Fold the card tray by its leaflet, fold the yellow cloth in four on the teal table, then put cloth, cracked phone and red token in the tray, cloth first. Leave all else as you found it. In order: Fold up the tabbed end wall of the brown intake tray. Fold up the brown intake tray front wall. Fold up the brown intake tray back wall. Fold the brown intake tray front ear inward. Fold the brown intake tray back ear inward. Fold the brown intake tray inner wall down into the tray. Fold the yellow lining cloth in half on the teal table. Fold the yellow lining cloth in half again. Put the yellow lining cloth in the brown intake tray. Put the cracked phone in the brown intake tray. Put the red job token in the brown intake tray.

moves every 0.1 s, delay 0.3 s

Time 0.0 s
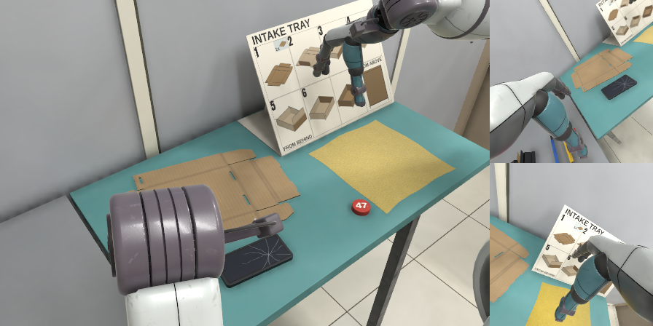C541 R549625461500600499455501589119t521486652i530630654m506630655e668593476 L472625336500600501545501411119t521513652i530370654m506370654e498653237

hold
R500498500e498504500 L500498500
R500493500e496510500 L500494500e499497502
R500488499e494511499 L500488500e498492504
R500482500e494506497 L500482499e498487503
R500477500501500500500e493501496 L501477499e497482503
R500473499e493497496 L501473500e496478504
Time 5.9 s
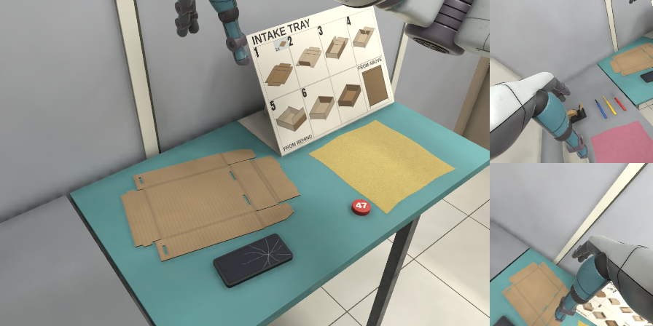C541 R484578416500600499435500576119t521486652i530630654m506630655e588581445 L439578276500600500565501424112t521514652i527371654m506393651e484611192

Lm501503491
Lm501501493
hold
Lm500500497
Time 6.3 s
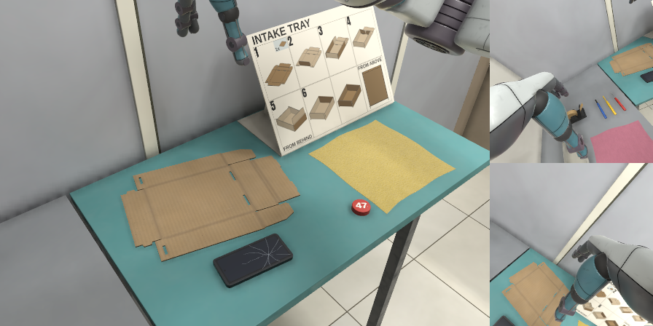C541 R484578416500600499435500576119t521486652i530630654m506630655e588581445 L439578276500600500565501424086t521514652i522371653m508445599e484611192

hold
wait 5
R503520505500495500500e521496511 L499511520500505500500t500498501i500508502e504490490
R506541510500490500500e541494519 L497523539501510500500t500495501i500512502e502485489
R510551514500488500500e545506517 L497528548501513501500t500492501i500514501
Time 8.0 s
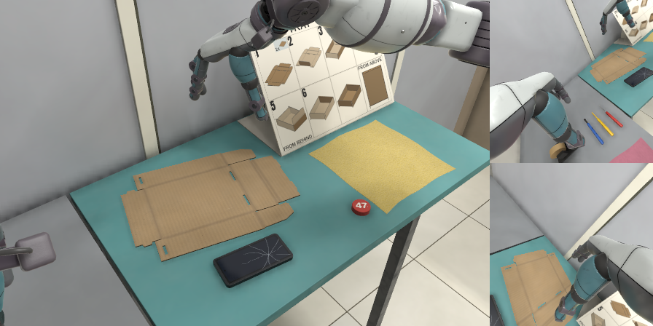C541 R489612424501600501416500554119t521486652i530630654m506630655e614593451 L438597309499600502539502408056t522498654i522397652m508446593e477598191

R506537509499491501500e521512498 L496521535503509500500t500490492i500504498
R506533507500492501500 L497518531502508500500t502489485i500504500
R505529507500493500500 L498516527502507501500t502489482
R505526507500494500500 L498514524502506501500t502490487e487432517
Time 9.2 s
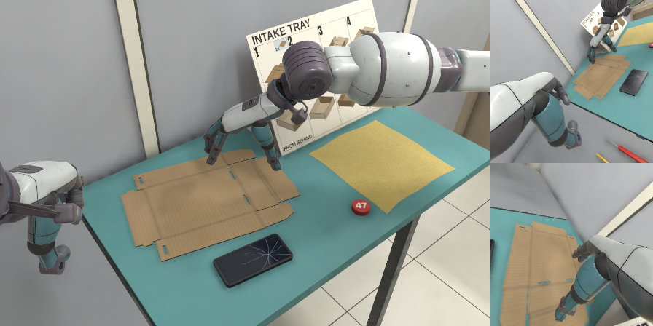C541 R496658435499600501402499519119t521486652i530630654m506630655e635610447 L435621353500600506499506400025t524474634i525413635m508446593e454532217

R500523500500500501500 L498523539502511500500t500499500i500499500m500499500
R500518500 L498524542502511499500m500500501
R501516500 L498526546502511499500
L497529548502512499500m500501500
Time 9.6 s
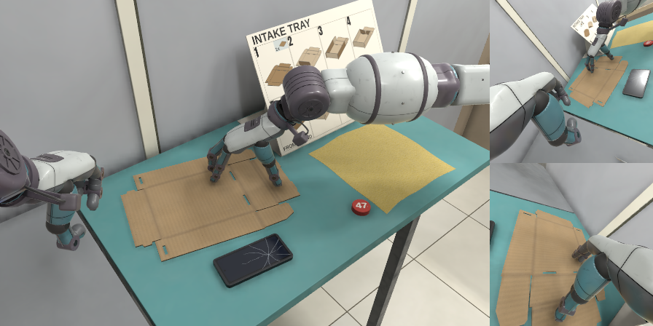C541 R497671436499600500401499516119t521486652i530630654m506630654e637615445 L435630368501600507485507401021t524471633i526415635m508445593e447529237

L496530550502513499500
L496529550502513500500
Rt501502501 L497529550502512500500
Rm500502502 L497529549502512499500
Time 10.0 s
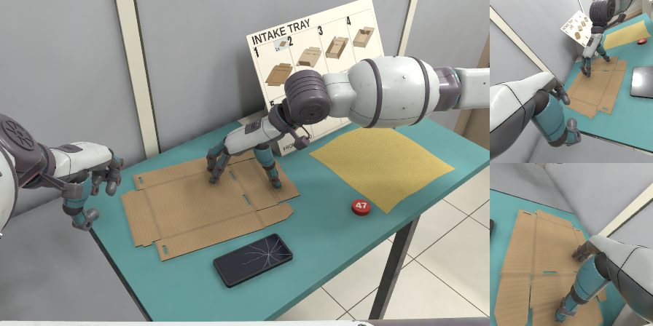C541 R496672436497600501401497516119t521485651i530630654m506629654e638616444 L434640387503600508468509406021t524470633i525412635m508446593e441540258

L497533545501511499500
Rt502503501m500502502 L497539538501509500500e506533548
L498546524501505501500e507525536
Rm500503501 L498549511501502501500e506516529
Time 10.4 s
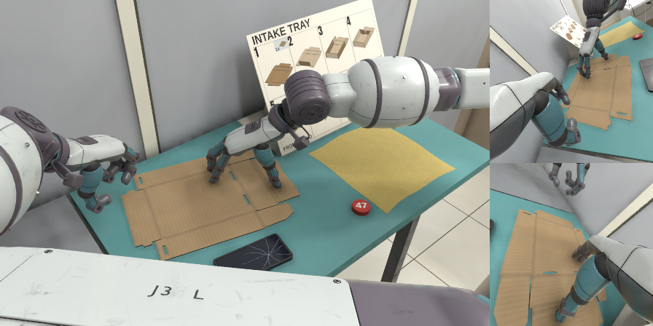C541 R496672436497600501401497516119t521485651i530630654m506629654e638617444 L433650404505599509453510412021t524470633i525412635m508446593e439555281

L497542503e505507521
Rt501504501e498500500 L498531501e504502516
Rm500503501 L498515501e502498508
hold
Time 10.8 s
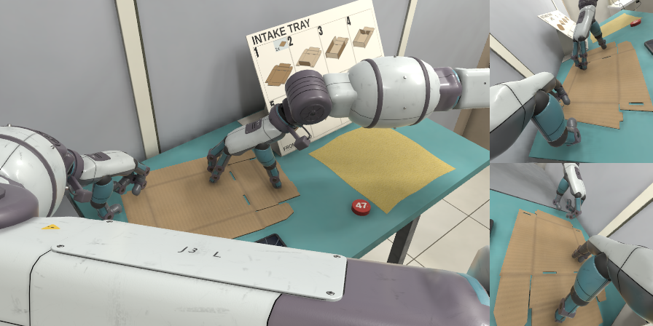C541 R496672436497600502401497516119t521485651i530630654m506629655e638616444 L433671415507599509445511417021t524470633i525412635m508446593e442566298

Rt502505502m500504501 Lt500501500
hold
hold
Rm500504500 Lt500501501
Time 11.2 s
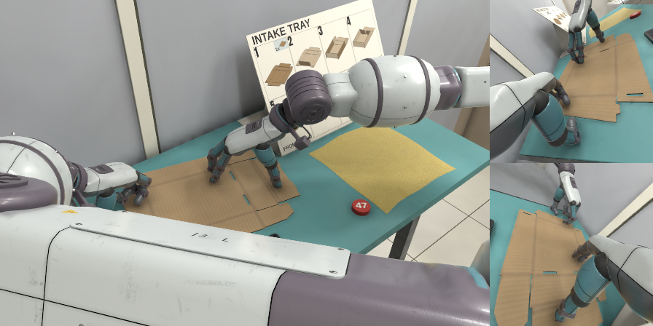C541 R496672436497600501401497516119t521485651i530630654m506630655e638616444 L433676415506599510446511417021t524470633i525412635m508446593e444567303

Rt502504501 L498503502
L497505503
Lt500501501
hold
Lt499502501
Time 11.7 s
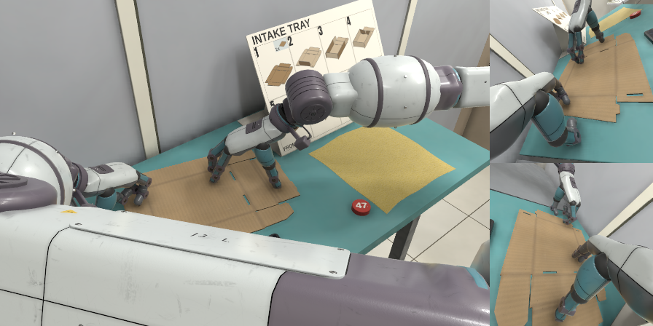C541 R497672436497600501401497516119t521486652i530630654m506630655e638616444 L433676415506599509446511417021t524470633i525412635m508446593e444567303

hold
Rm500503500
Rt502505501 Lt498502501
hold
hold
Rt503506501 Lt498501502
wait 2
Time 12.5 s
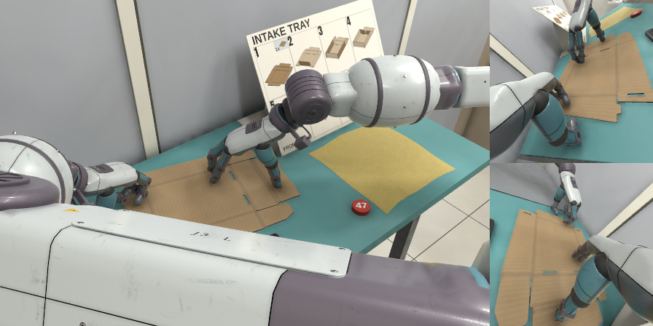C541 R497672436497600501401497516119t521486651i530630654m506631654e638616444 L432676415506599509446511417022t525471633i525412635m508446593e444567303

hold
Rm500501501
Rt502505501 Lt498501501
hold
Rm499500501
hold
Rm500500502
hold
Rm500500502 Lt498502500
Rm500499501
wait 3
Lt500501501
hold
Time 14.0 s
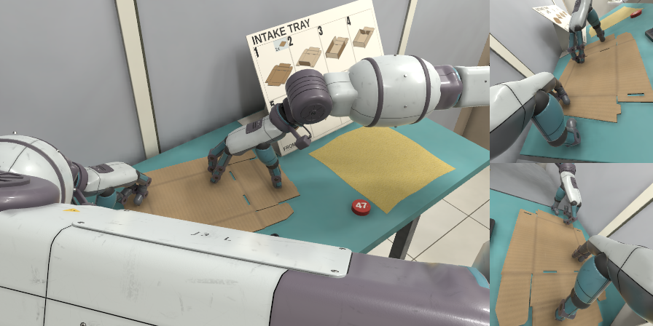C541 R497672436497600501401497516119t522486651i530630654m506631654e638615444 L432676415505599509446511417022t523471633i525412635m508446593e444567303

hold
Rm500498501
hold
hold
Lt500502502
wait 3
Rm500497501
hold
Rt501505501
hold
hold
Lt501501500
Rm500497502
hold
Lt500502501
Rm500497502
hold
hold
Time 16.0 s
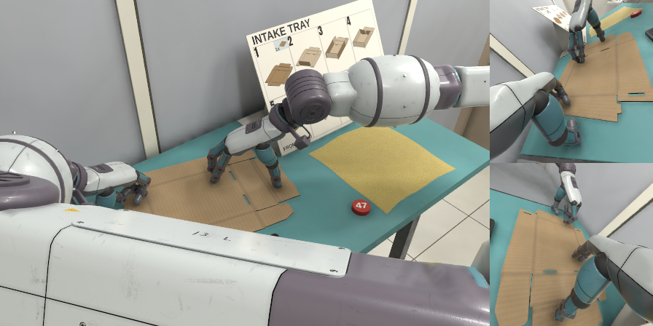C541 R497672436497600501401497516119t522486651i530630654m506631654e638616444 L432676415505599509446511417021t524471633i525412635m508446593e444567303

hold
hold
hold
hold
Rm500496501
hold
hold
hold
hold
hold
Rm500496502 Lt500501501
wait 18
R500513500 L501484496e496490486
R500512500m500495502 L504463489t500502500e492481469
R500511500 L504454478500498500500t500500499e491471457
Rt501505500m500496501 L505461466499497499500t500499500e493468455
L505465460499497499500t500499500
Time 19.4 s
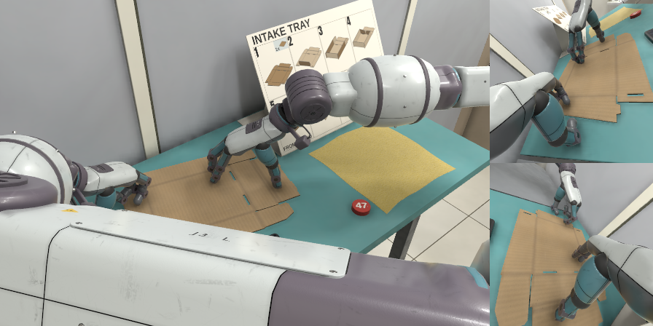C541 R497672436497600501401497516119t522486651i530630654m506630654e638616444 L433674414506599509445511417022t524471634i525412635m508446593e443565301

Rm500496501 L504468459499497499500
L504470457498496499500
L504470456498496500500
Rm500497501 L505469456498496500500
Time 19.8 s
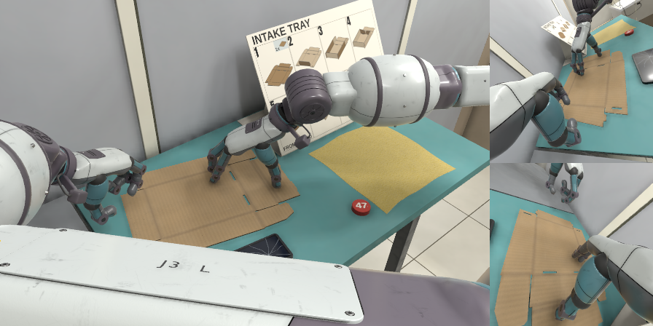C541 R497672436498600501401497516119t522487651i530630654m506630655e638615444 L435656401505599509449510415022t524471633i525412635m508446593e440552282

L505469457498497499500
L504470457498497499500e511480452
L503472455498496499500
L503473454498496500500
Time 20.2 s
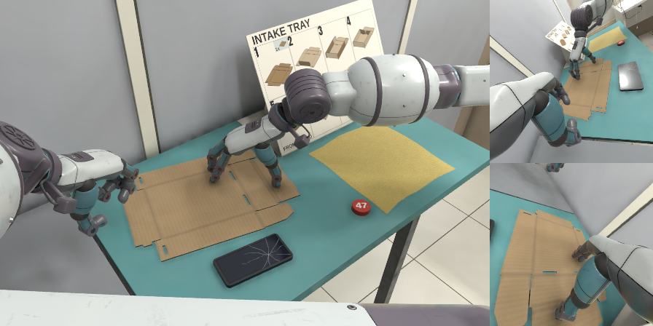C541 R496672436498600501401497516119t522487651i530630654m506630655e638615444 L438642383503600509454509412022t524471633i525412635m508446593e441540260

L502474452498496500500
L501477450498496499500
Rm500497501 L500480449498496499500
L500482451497497499500
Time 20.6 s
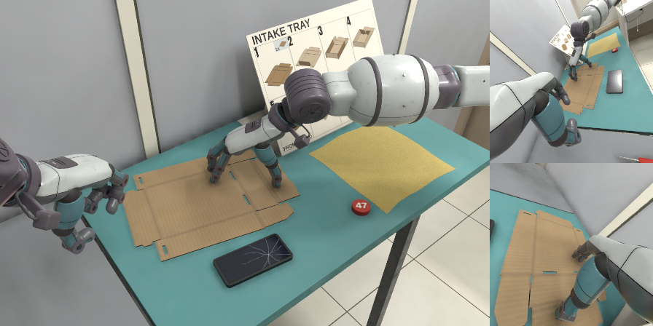C541 R496672436498600501401498516119t522487650i530630654m506630654e638615445 L440629364502600508459508409022t524471633i525412635m508446593e446534237

L500483453497497500500
L500485455498497500500
L501485456498497499500e527569461
Rm500498501 L500489465497497499500e521551476
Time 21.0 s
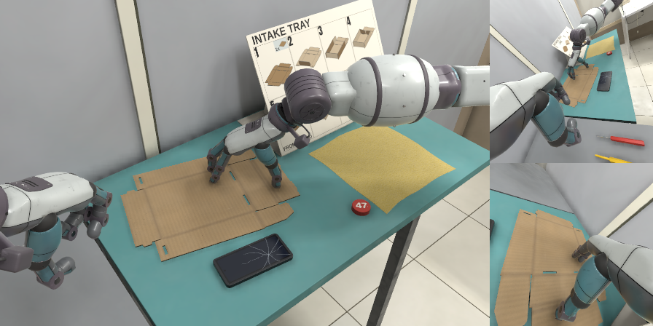C541 R496672436498600501401498516119t522487650i530630654m506630654e638615445 L441621345502600508463508407022t524471633i525412635m508446593e455543211

L498495483
Rt502504501 L498500497498500499500
L498501502
hold
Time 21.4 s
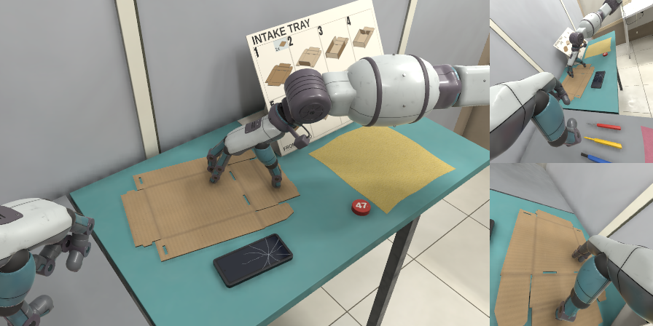C541 R496672436498600501401498516119t522487650i530630654m506630654e638615444 L442613325501600507468507405022t524471633i525412635m508446593e466570194

hold
hold
hold
hold
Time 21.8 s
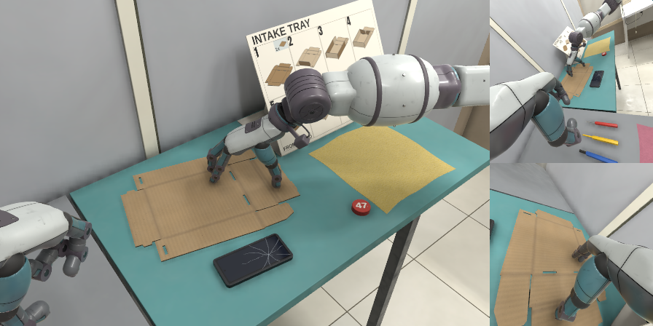C541 R496672436498600501401498516119t522487651i530630654m506630654e638615445 L441613324502600505468506405022t524471633i525412635m508446593e466570194

hold
hold
hold
hold
hold
hold
hold
Rm500499501
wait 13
Rm500499502
hold
hold
Rm500500501
hold
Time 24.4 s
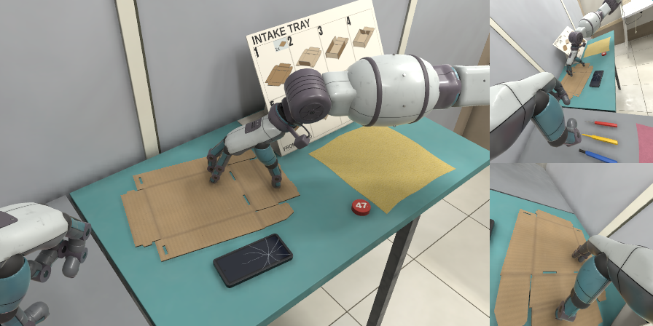C541 R496672436498600501401498516119t522488651i530630654m506630654e638615445 L441613324502600505468505405022t524471633i525412635m508446593e466570194

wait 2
Rm499500500
Rm499500500
Rm500500499
Rt502503501 L498502501
L497502501
Rm500500501 L497503501
L496504501501499499500
